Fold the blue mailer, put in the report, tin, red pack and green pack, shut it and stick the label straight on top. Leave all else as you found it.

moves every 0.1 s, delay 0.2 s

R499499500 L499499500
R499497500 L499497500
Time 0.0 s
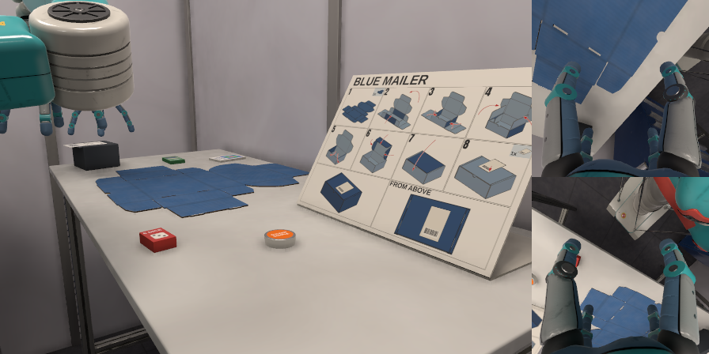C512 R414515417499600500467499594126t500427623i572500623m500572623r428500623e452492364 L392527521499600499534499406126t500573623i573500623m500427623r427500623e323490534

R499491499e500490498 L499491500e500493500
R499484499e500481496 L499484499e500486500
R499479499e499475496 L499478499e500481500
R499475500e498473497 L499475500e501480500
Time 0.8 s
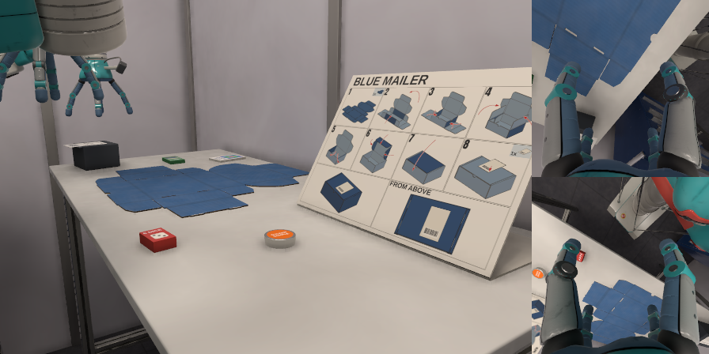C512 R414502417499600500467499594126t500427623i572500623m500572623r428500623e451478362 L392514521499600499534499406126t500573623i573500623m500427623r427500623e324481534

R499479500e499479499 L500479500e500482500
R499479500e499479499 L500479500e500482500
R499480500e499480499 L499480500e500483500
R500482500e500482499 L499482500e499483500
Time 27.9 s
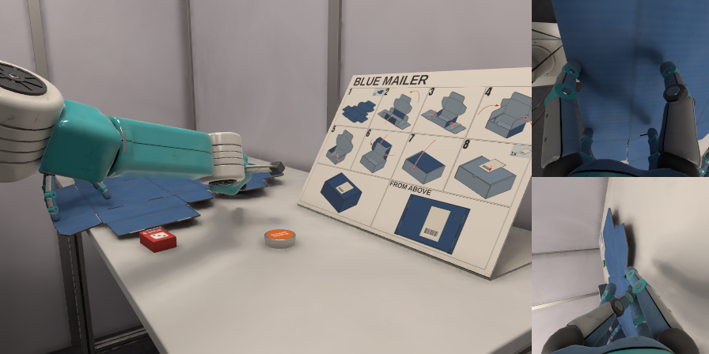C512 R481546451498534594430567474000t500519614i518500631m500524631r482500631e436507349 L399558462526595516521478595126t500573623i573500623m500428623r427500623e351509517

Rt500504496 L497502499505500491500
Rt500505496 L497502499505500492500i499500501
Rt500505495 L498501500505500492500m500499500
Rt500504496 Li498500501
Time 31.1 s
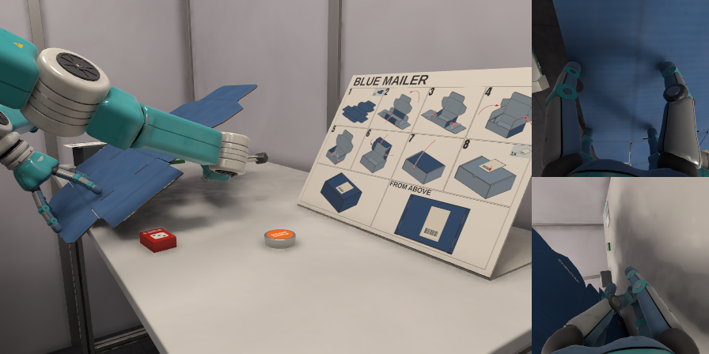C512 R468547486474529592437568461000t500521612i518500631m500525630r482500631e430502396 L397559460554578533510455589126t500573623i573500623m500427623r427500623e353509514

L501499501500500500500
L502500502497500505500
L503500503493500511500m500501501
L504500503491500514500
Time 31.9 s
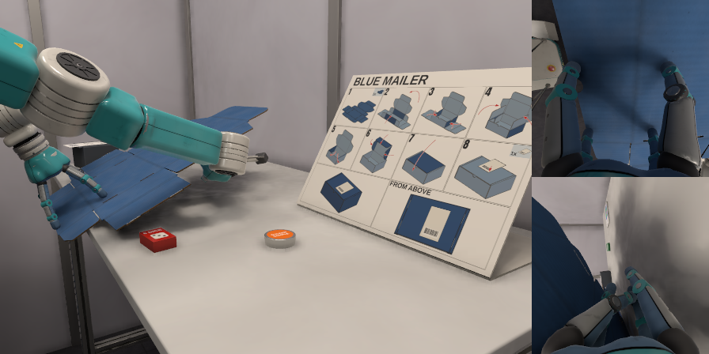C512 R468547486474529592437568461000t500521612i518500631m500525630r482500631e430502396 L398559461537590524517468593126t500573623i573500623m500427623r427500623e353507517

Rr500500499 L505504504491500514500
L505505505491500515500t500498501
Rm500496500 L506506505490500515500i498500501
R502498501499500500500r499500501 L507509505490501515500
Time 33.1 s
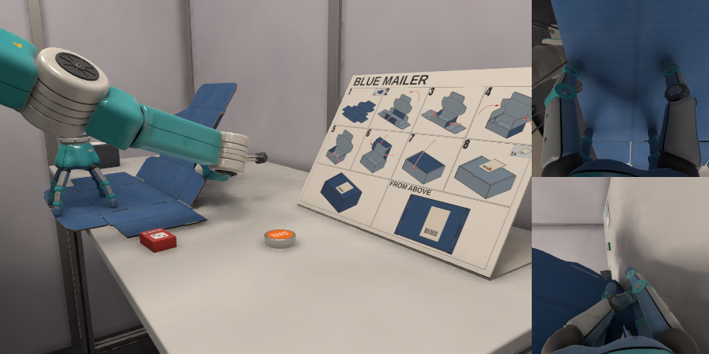C512 R468547486474529592437568461000t500521612i518500631m500525630r482500631e431502396 L401560462499600500522501597126t500574623i573500623m500427622r426500623e353505517

Rr499500500 Lm500501501
Lt500495502i497500501r504500501
hold
R500497502499502500500r499500500 Lt500494503
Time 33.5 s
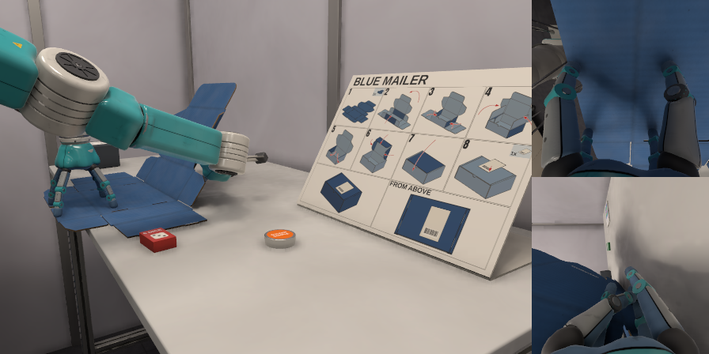C512 R468547486474529592438568461000t500521612i518500631m500525631r483500631e431502395 L401560462499600500523501597126t500574623i573500623m500427623r426500623e353505517

R496493502498505500500
R491490499498507499500 Lt500494502i498500501m500502501r504500502
R489489498498507499500
R487488498498504500500 Lt500494502
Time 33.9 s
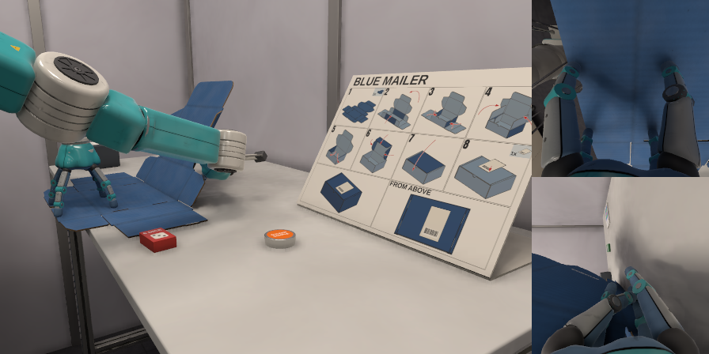C512 R467546486478530593436567463000t500521612i518500631m500525631r483500630e433506384 L401560463499600500522500597126t500574623i572500623m500427623r427500622e354505517

R484487494498497500500 Lr504500502
R481486490497491500500 Lt500493502
R481488488496488499500 Lr505500502
R481491487496488499500r499500501
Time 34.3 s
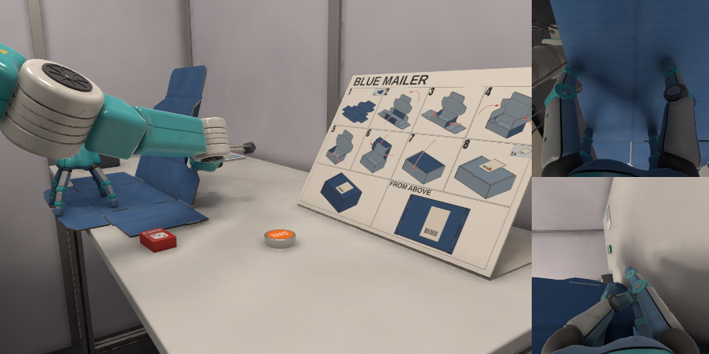C512 R462541484480532593436567463000t500521612i518500631m500525631r483500630e436506376 L401559463499600500522500598126t500574623i573500623m500427623r426500623e354505517

R481494488497488499500 Lt500493503
R481497489498487499500m500497499r499500500 Lt500492503m500503501
R482499489498487499500t500502498m500497499
R482501489498487499500m500496499r501500499 Lt500492503r505500502
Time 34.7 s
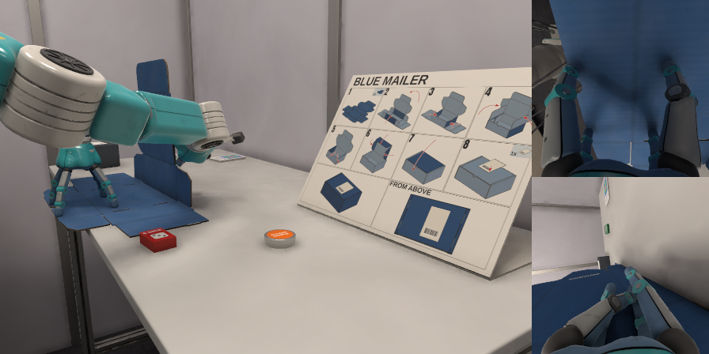C512 R454538479464536586445566449000t500521612i518500631m500525631r481500631e439502372 L401560463499600499522501597126t500574622i573500623m500427623r427500623e353505518

R483503490498489499500m500497499r501500499
R486504492498492499500r501500499 Lr506500502
R492502495t500502498r496500501
R497500498499498500500 Lt500491503
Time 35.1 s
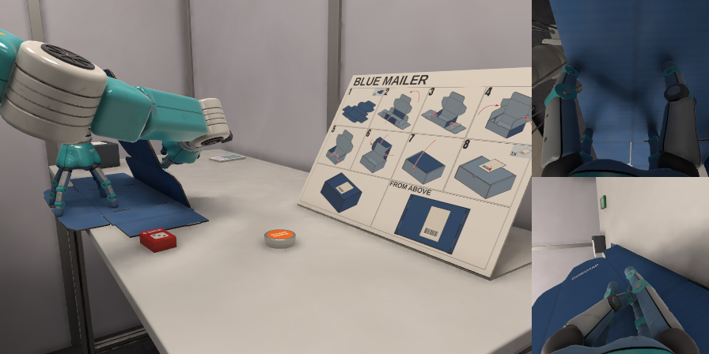C512 R446538474450539577456565438000t500521612i518500631m500524630r487500630e439501371 L401560463499600500522501597126t500574623i573500623m500427623r427500623e354505517

Rm500498499r493500501 Lr506500503
hold
R498501499t500501498m500499500r500500499
R492504496498497499500m500499500r501500499
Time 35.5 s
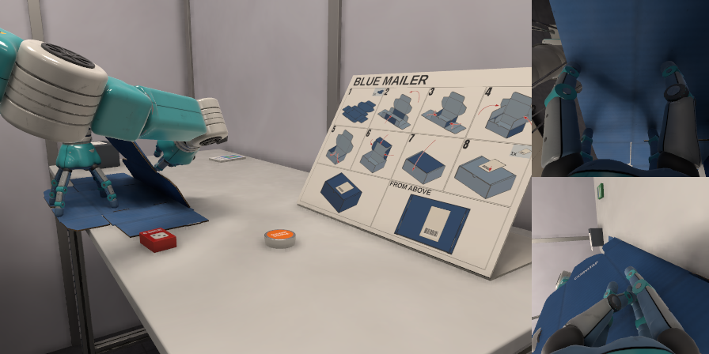C512 R444539473446541574460565435000t500521612i518500631m500523630r485500630e439501371 L401560463499600500522501597126t500573623i573500623m500427623r427500623e354505517

R487507494497495497500t500501499m500498500r495500501
R486508494497494497500t500502498
R485510494496495497500t500502498m500498500 Lt500491504m500503501r506500502
R485511495494496496500
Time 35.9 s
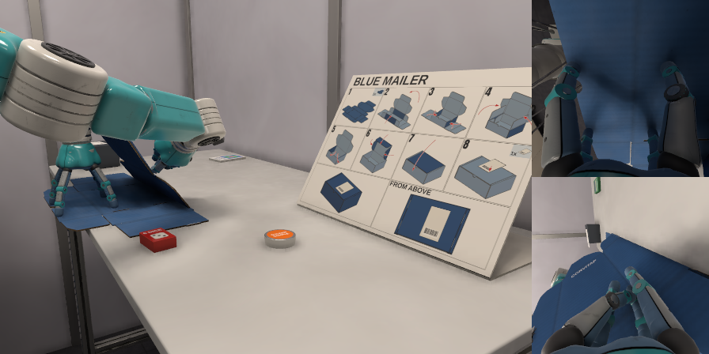C512 R441540472445543571463564433000t500520612i518500631m500522630r490500629e440501371 L401560463499600499522501597126t500573623i573500623m500427623r427500623e353505518

R492507499495500497500t500502498m500498499 Lr506500502
R507496506501506502500t500503497 Lt500491503
R520489512506511506500t500502497
R527488515508514506500t500502497m500497500
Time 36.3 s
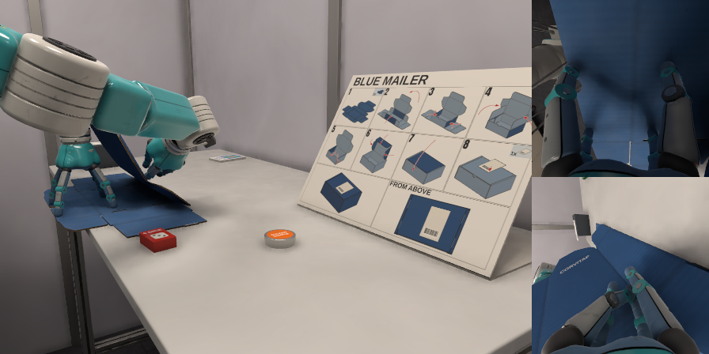C512 R438543470445551566469562427000t500519613i518500631m500521630r486500630e440500370 L401559463499600500523500597126t500573624i573500623m500428623r428500623e353505517

R528491515507515505500t500501498m500498500 Lt500491502
R528494515506516504500m500499500
R526498515505517502500m500501500
R525502515504517501500m500500499 Lr505500501
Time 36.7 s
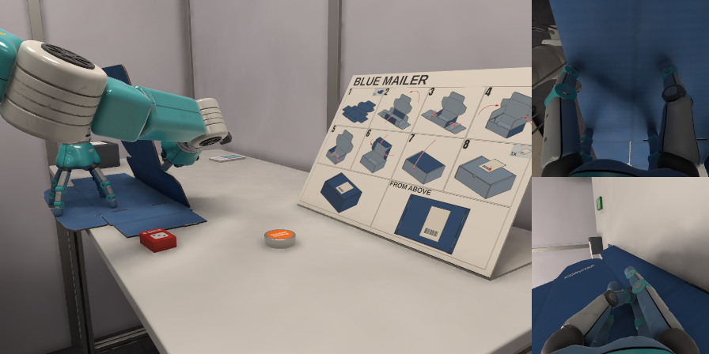C512 R448539476454540579453565440000t500519612i518500631m500522630r486500630e439502372 L401559463499600500523500597126t500573623i573500623m500427623r428500623e354505517

R524507515503516501500t500502498
R524512517504517501500t500502499m500499500
R523513511504515501500t500502499 Lr505500502
R520508495502510501500 Lt500491503
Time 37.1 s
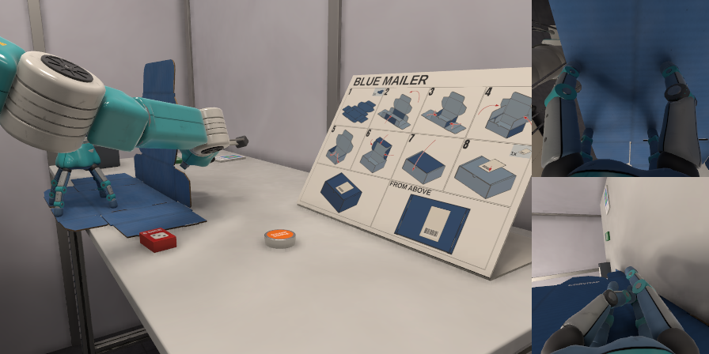C512 R459540483474534590439567457000t500520611i518500631m500523630r486500630e437505375 L401560463499600500523501597126t500573623i573500623m500427623r428500623e353505518

R518503482500505500500r501500499
R517502476500503500500r496500501
R518502473500503500500t500502498r495500501
R522501466499504500500
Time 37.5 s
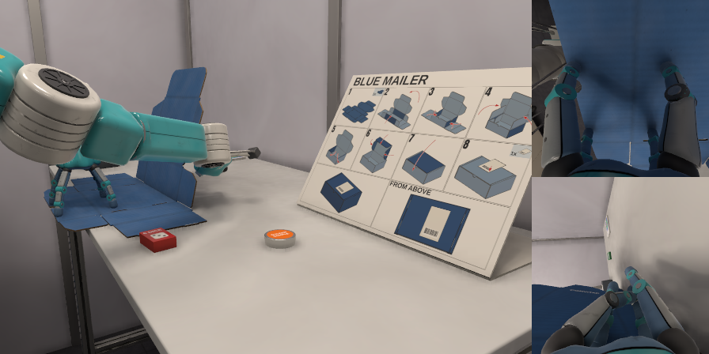C512 R468544482488531594433567469000t500520611i518500631m500524630r487500630e435508375 L401560463499600500523501597126t500573623i573500623m500427623r428500623e354505517

R525500459498504500500m500497500
R525497456497502500500r501500499
R520493456495500499500
R512487459492498498500m500497500r495500501
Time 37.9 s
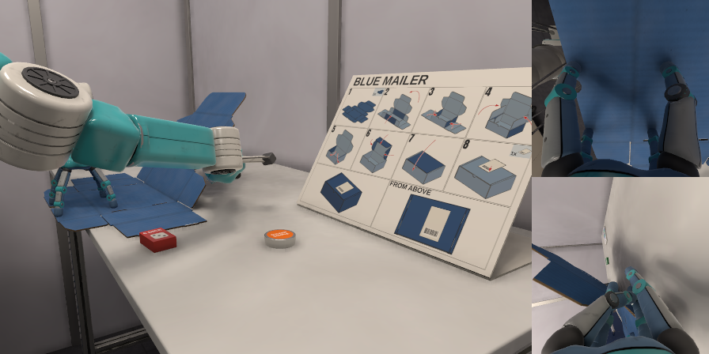C512 R478545467493533594431567472000t500521611i518500631m500525630r486500630e436508364 L401560463499600500523501597126t500573623i573500623m500427623r428500623e354505517

R503484465490496497500t500502498 Lt500491504
R497484475490495496500m500497500
R494486483491495497500
R493487486491495497500m500497499 Lt500491503i498500502r504500503
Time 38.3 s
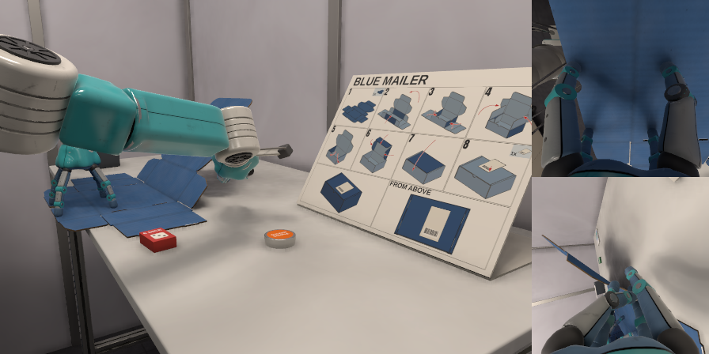C512 R483541450492543590434565463000t500520611i518500631m500525631r488500629e440500350 L401559463499600500523501597126t500573623i573500623m500427623r428500623e354505518

R492485484491494497500m500498499
R489481480488493496500m500498499 Lr504500502
R489481480488493496500m500497500 Li497500501
R494489488m500497500 Lt500492502
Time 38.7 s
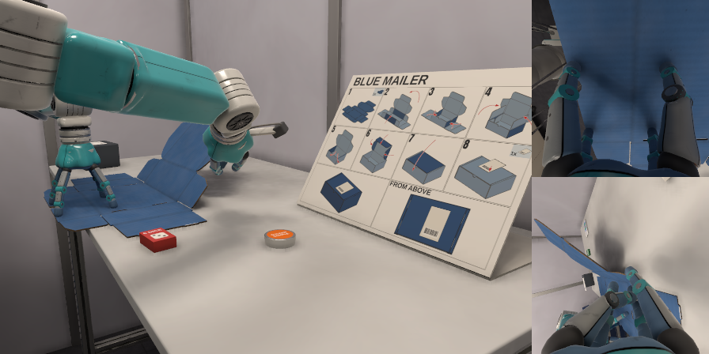C512 R480535442488555583440562450000t500521611i518500631m500525631r487500630e443490343 L401559463499600500523500597126t500572624i573500624m500427623r427500624e354505517

Li497500500m500502501
R501500500500499500500 Lr504500501
hold
hold
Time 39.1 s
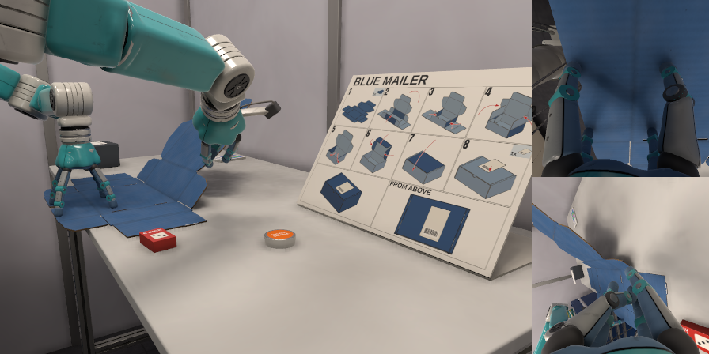C512 R477530436485564575446559440000t500521611i518500631m500525631r486500630e444482338 L401559463499600500523501597126t500572623i573500623m500428623r428500624e353505518

R500499501
Rt500502499m500492498
Rt500493506i506500501m500498500r490500502 Lt500493503
Rt500468518i522500501m500516501r473500502
Rt500440520i541500497m500537497r459500499 Lr503500501
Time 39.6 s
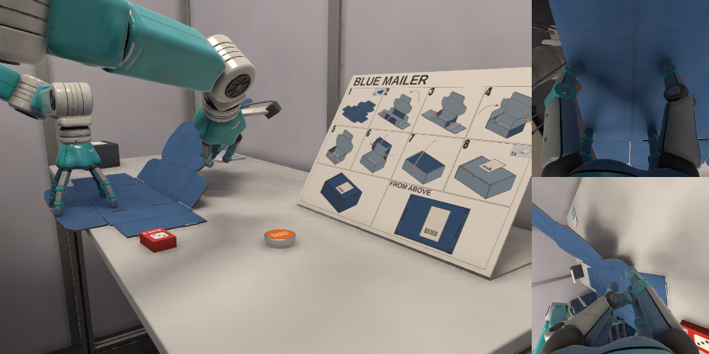C512 R477530436485564575447559439000t500519612i519500631m500524631r485500630e444482339 L401559463499600500523500597126t500572623i572500623m500428623r428500623e354505517

Rt500421507i546500492m500546492r455500494 Lt500493502
Rt500437495i536500491m500535491r461500491 Lm500501501
Rt500465491r473500491 Li498500501m500501500
Rt500487494r484500493
